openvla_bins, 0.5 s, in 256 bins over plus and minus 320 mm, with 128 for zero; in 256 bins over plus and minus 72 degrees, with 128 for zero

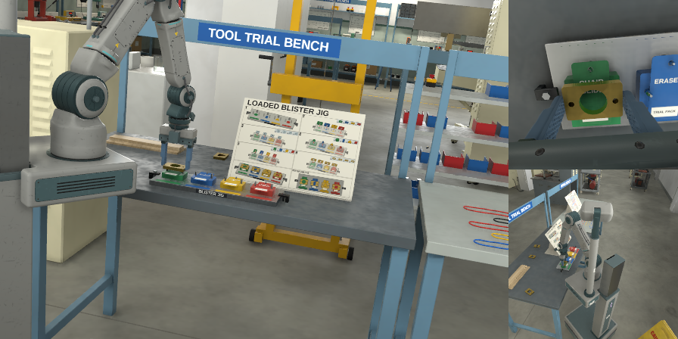R -253 -19 1939, -11 96 27, 97 17 -19, 70. Base. Camera 1423, 11 -96 -26

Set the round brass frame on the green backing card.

128 131 129 128 128 128 139 128 128 128
